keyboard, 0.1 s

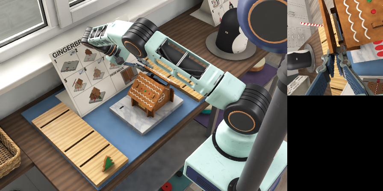R 20 896 1057, 77 62 11, -49 71 -51, 6. Base. Camera 1052, 0 71 70, 100 0 0

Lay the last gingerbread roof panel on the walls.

> a1 f1 s1 x6
